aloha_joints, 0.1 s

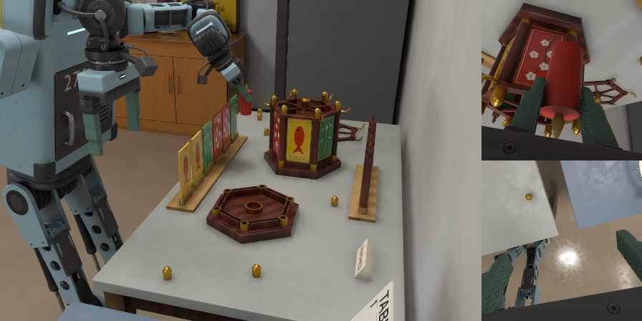R joints -17 128 27 105 121 -77 29, 412 -381 371, 0 0 -100, 0 -100 0, 110. L joints 96 65 -95 133 51 -93 -77, 415 334 234, 46 31 -83, -56 83 1, 35. Torso joints 509. Base. Camera 873 -1068 690, -29 86 -42, 95 32 0
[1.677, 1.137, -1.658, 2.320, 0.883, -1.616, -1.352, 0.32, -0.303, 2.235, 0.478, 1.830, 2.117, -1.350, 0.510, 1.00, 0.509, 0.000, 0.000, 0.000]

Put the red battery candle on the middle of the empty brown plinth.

[1.644, 0.946, -1.649, 2.241, 0.866, -1.638, -1.301, 0.23, -0.302, 2.234, 0.478, 1.830, 2.117, -1.350, 0.510, 1.00, 0.509, 0.000, 0.000, 0.000]
